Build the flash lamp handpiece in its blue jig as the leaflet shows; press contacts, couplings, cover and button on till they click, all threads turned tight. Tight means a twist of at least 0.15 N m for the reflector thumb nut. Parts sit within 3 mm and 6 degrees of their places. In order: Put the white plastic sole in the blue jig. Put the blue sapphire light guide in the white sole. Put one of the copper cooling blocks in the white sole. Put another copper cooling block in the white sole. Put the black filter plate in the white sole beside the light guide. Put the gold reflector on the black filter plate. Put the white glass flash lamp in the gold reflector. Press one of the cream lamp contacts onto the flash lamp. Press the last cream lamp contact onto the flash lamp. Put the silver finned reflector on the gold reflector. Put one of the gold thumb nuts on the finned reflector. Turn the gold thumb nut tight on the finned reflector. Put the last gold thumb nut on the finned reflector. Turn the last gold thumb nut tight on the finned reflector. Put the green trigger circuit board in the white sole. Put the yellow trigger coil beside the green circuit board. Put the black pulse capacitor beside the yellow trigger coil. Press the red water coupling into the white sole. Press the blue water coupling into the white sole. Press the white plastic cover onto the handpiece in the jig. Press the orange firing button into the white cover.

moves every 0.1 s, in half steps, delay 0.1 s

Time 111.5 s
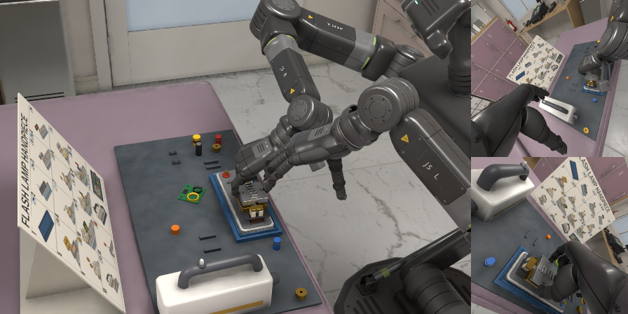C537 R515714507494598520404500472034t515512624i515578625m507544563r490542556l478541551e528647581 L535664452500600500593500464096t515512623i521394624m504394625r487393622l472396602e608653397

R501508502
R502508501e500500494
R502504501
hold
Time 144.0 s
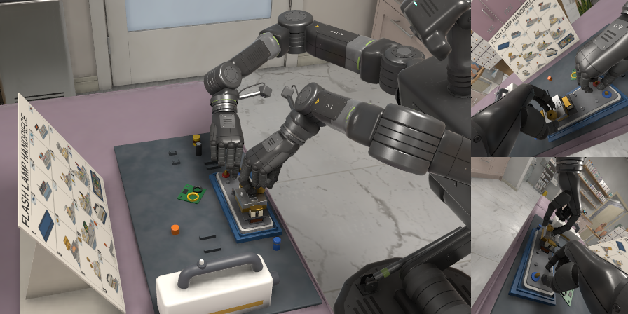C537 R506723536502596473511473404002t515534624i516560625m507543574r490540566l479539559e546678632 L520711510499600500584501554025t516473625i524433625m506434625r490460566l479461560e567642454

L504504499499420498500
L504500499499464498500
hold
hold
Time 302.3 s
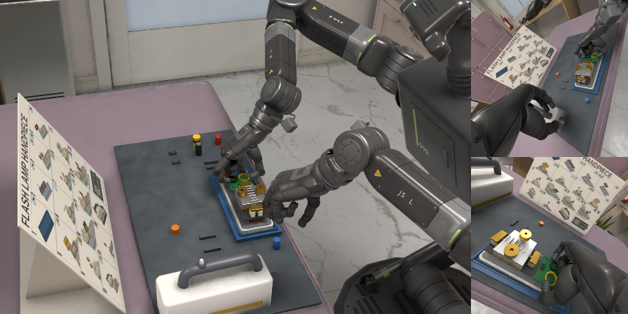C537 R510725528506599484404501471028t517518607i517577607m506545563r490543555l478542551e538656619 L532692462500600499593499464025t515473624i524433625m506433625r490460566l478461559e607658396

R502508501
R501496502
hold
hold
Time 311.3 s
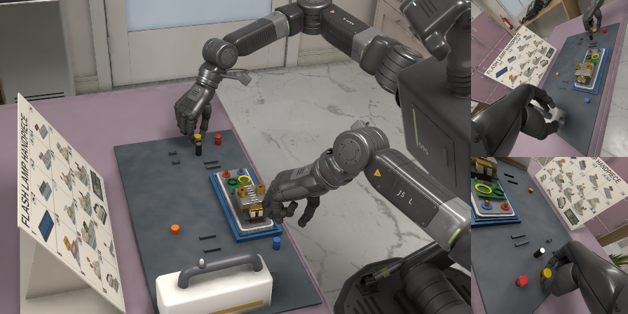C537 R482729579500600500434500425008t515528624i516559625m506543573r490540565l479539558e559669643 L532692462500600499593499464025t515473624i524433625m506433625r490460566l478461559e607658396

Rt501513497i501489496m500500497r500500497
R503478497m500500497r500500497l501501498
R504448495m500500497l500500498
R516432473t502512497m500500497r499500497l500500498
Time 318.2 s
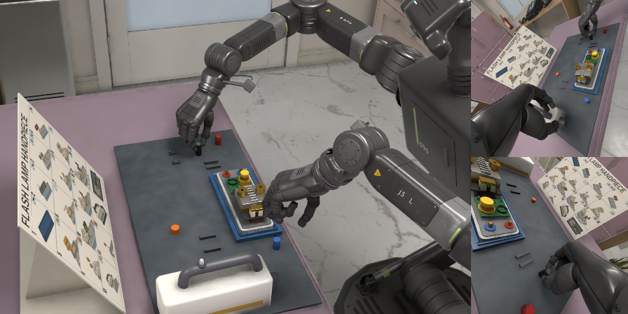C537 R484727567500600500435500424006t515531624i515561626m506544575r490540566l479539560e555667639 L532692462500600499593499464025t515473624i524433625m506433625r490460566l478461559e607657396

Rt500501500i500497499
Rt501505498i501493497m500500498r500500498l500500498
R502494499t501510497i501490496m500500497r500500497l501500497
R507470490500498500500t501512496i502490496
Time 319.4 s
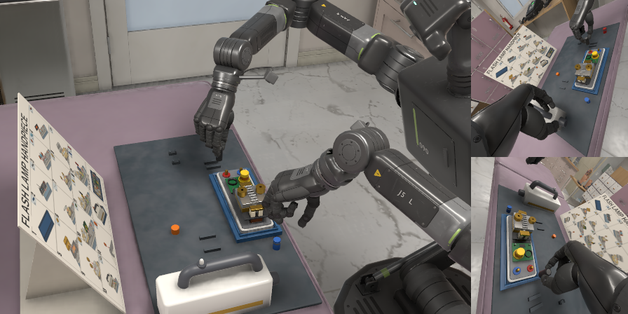C537 R500712538499600500468500405003t515532624i516558625m506544567r490541559l479540553e544657627 L532692462500600499593499464025t515473624i524433625m506433625r490460566l478461559e607657396

R531512446498480499500
R518508472498488499500m500500497r500501498
R507500490
Rm500501498l500501499
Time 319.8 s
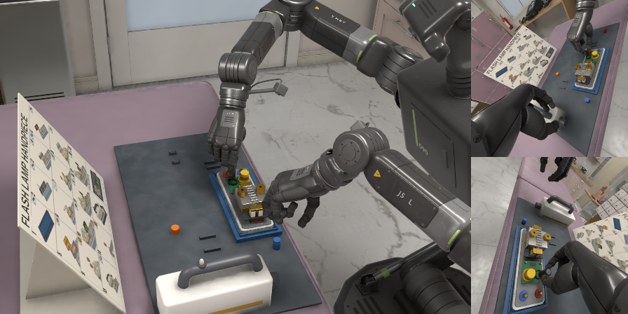C537 R505715528500600500481500402004t515533624i516558625m507544564r490541557l478541552e540657623 L532692462500600499593499464025t515473624i524433625m506433625r490460566l478461559e607658396

Rr499501499
hold
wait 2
R502500501
R502502501
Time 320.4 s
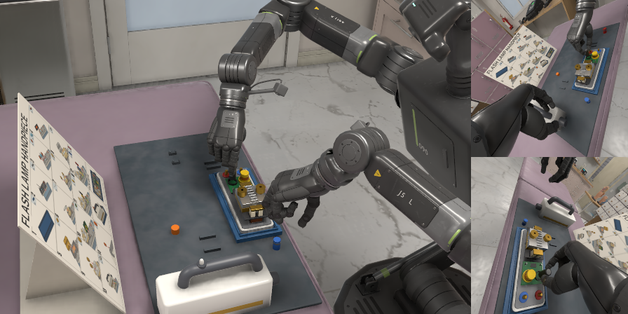C537 R505715528500600499481499402004t515533624i516558625m507545562r490543556l478542551e540657623 L532692462500600499593499464025t515473624i524433625m506433625r490460566l478461559e607658396

R502506501
R502508501
R502508501
R502508499
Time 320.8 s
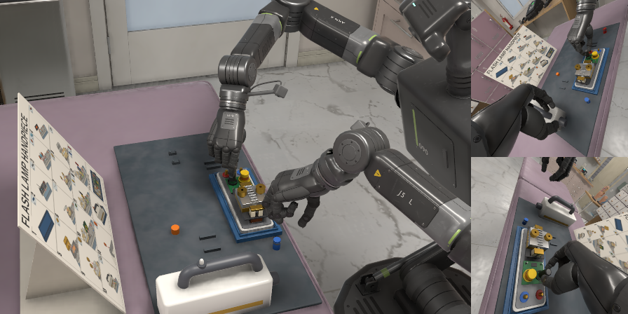C537 R505716528500600499481499402004t515533624i516558625m507545562r490543556l478542551e540658623 L532692462500600499593499464025t515473624i524433625m506433625r490460566l478461559e607658396

R502508499
R502508499
hold
hold
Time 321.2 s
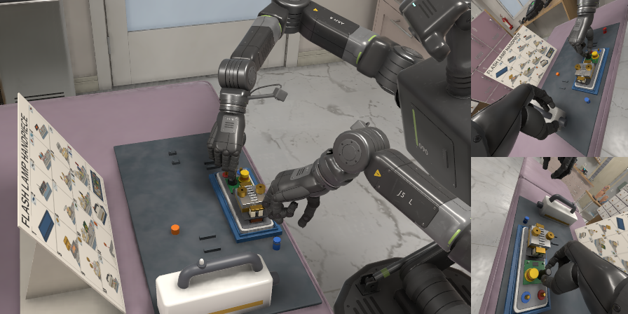C537 R505718528500600499481499402004t515532624i516558625m507545562r490543556l478542551e540659623 L532692462500600499593499464025t515473624i524433625m506433625r490460566l478461559e607658396

hold
Rt501506499i501495499
Rt500499500i500499500
Ri500501500
Rt500498500i500501500
Rt500498500i500502500
Rt500497500i499503500
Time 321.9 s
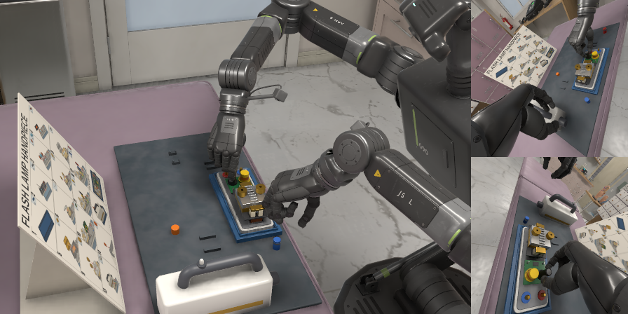C537 R505718528500600499481499402007t515530624i516560626m507545562r490543556l478542551e540659622 L532692462500600499593499464025t515473624i524433625m506433625r490460566l478461559e607658396

R501496502t500492500i499510500m500499504r500500503l500499503
R501490502t500489500i499513500r500499504
R501470504502502501500t500492500m500499508r500498507l501498506
R499450512502504501500m500500505
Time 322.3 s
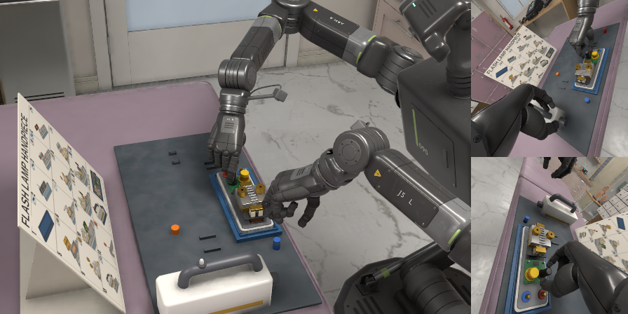C537 R505718529500600499481499402021t515521625i515571626m507544566r490542559l478541554e540658623 L532692462500600499593499464025t515473624i524433625m506433625r490460566l478461559e607658396

R493450546500514500500i500502500m500500506r500500504l500500503e528490533
R488464582500524500500m500500504r500500502l500500502e549504555
R484484610500532500500r500500502e562520569
R481496619500534500500l501499502e569532571
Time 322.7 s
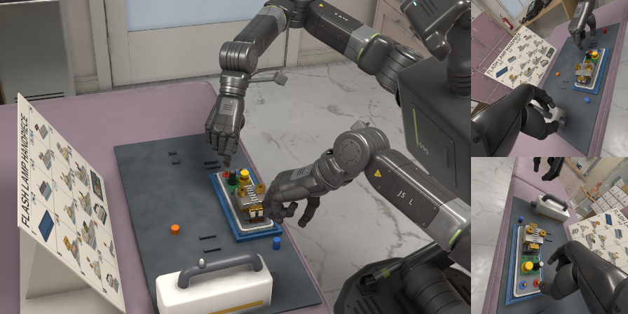C537 R503709540499600500469500405025t515519624i515574626m507544573r490541564l478540558e549659633 L532692462500600499593500463025t515473624i524433625m506433625r490460566l478461559e607657396

R480498623500536500500m500500501r500500502e571536565
R480498625500538500500
R481504619502536501500
R482514609502532499500
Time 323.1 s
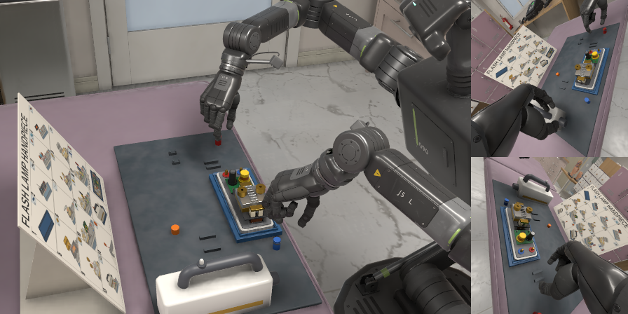C537 R498709564499600499446499416025t515519624i515574626m507543574r490541566l479539560e563667645 L532692462500600499593500464025t515473624i524433625m506433625r490460566l478461559e607657396

R488534582502524499500
R493552548502514501500
R498558520
R501550504
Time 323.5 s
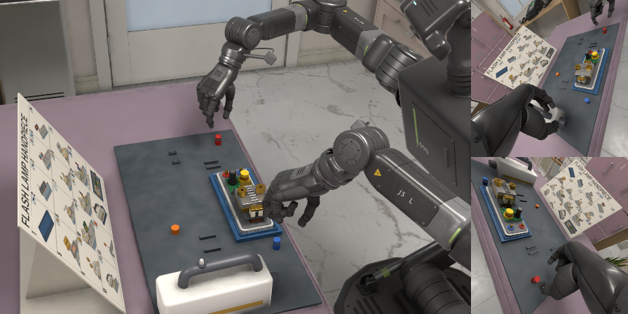C537 R496718579500600500435500424025t515519624i515574626m507543574r490541566l479539560e570672649 L532692462500600499593499464025t515473624i524433625m506433625r490460566l478461559e607657396

R502528499
R502510499
hold
hold
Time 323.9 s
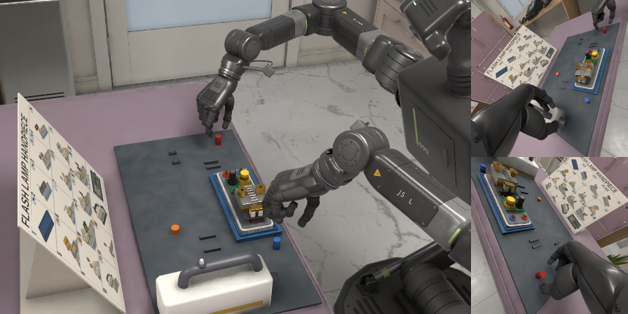C537 R496723579500600500435500424025t515519624i515574626m507544574r490541566l479539560e570673649 L532692462500600499593499464025t515473624i524433625m506433625r490460566l478461559e607657396

hold
R502506501t500503500i500496500
R502516501498502499500t500506500i500494500
R502526501i500493500
R502528501t500505500i500493500
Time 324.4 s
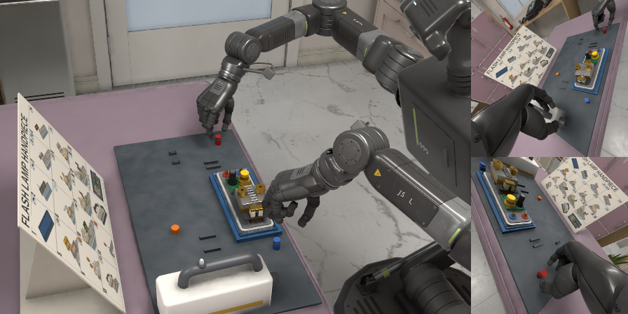C537 R496726580500600499434500425017t515524624i515569626m507543574r490541566l479539560e570673649 L532692462500600499593499464025t515473624i524433625m506433625r490460566l478461559e607657396

R502518501t500504500i500493500
R502506499502498501500t500504500i500493500
R502498499t500505500i501493500
R502496499500500500500t500505500i501493500
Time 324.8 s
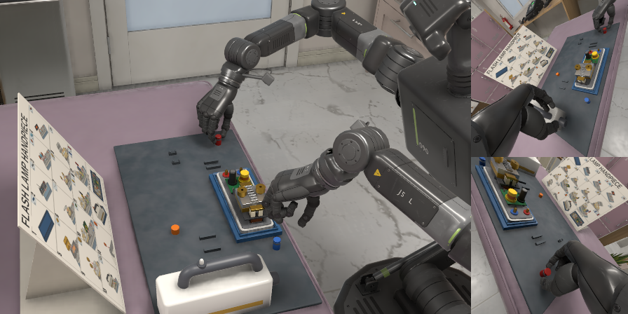C537 R496729580500600500434500425010t515528625i515562626m507544574r490541566l479539560e570673649 L532692462500600499593499464025t515473624i524433625m506433625r490460566l478461559e607657396

Rt500505500i501493500
Rt500501500
Rt500507498i501492497m500500499r500500499l500500499
Rt501514495i502486494m500500497r500500497l501500498
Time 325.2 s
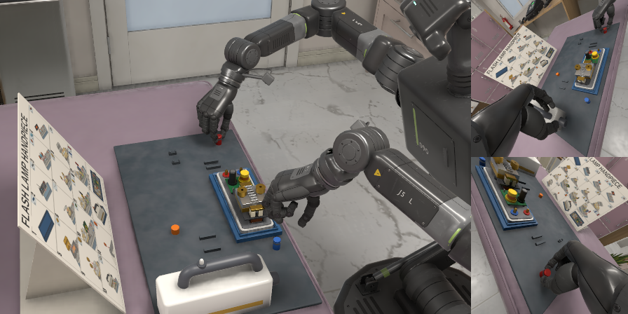C537 R496729580500600500434500425005t515530625i516557627m507544574r490541566l479539559e570673649 L532692462500600499593499464025t515473624i524433625m506433625r490460566l478461559e607657396

Rt502519493i503483492l501500497
R502494499t502518494m500500497r500500497
R503468490t502518494i503482493m500500497r500500497l501500497
R505440476m500500497
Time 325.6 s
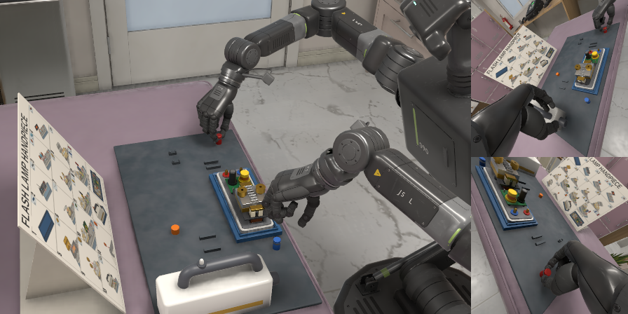C537 R496727579500600500434500425003t515532624i516557626m507544570r490540562l479539556e570673649 L532692462500600499593499464025t515473624i524433625m506433625r490460566l478461559e607657396

R508426440m500500497r500500497l500500498
R514432404m500500497r500501497l500500498e446458470
R517448378e430444454 Le500496500
R519466372m500500497r500501497l500501498e426440444
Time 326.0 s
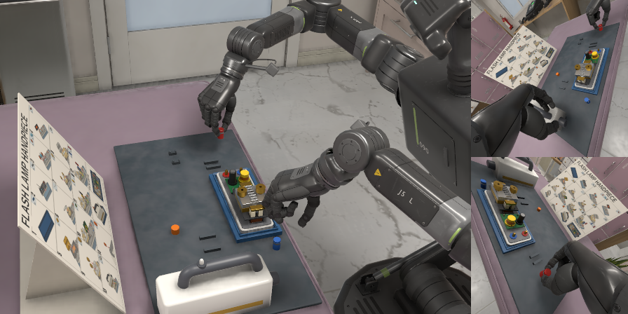C537 R498714563500600500434500425003t515532624i516557626m507544567r490541559l479539554e561666644 L532692462500600499593500464025t515473624i524433625m506433625r490460566l478461559e607657397

R518490383
R515502394m500500497r500501498
R514512421m500501498l500501499
R510512443
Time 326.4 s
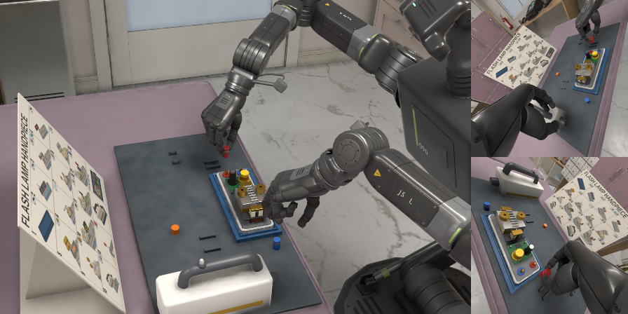C537 R501714542500600500434500425004t515532624i516557626m507544564r490542557l478540552e548658632 L532692462500600499593499463025t515473624i524433625m506433625r490460566l478461559e607657396

R507506469r500501499l500501499
hold
R502498499
hold
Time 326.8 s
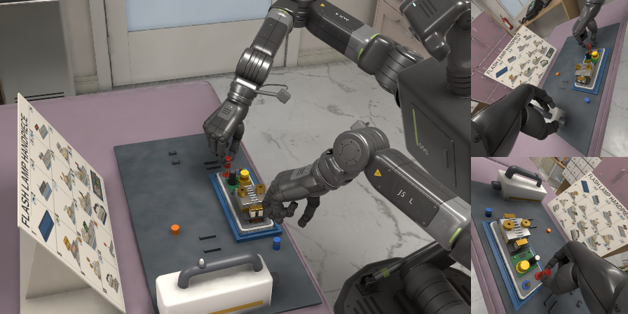C537 R501715538500600500434500425004t515532624i516557626m507545563r490543556l478541551e546657629 L532692462500600499593499464025t515473624i524433625m506433625r490460566l478461559e607657396

hold
R500498500
R500500500498500501500
R500504500496500501500
R500506500
R500508500
